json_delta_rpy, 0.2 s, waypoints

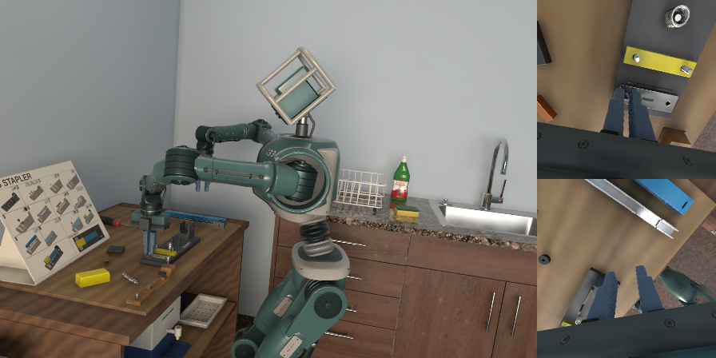R 356 -299 182, 0 0 -100, -86 -50 0, 25. L 475 46 49, 0 -1 -100, -97 26 0, 8. Base. Camera 185 1453 577, -4 -98 -19, -100 3 9

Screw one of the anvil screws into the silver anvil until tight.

{"right": {"position": {"x": 0.1, "y": 0.1, "z": 0.2}}, "left": {"position": {"x": -0.1, "y": -0.1, "z": -1.0}, "rotation": {"roll": 0.3, "pitch": -0.4, "yaw": -11.5}, "grip": 0.00}, "base": {"forward": 0.0, "left": 0.2, "turn_left": 0.0}}
